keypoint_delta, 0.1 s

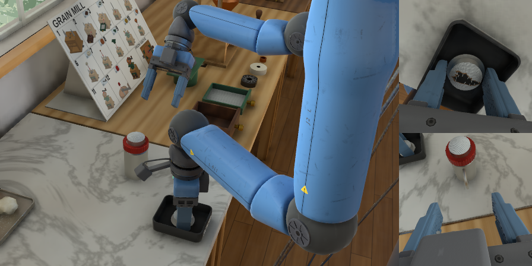R -54 644 1023, -25 70 -66, -93 0 36, 70. L 15 757 743, 0 100 0, -4 0 100, 50. Base. Camera 783, 4 59 81, 100 -7 0

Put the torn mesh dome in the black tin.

R500500500500500500500500500 L500495500 B500500500
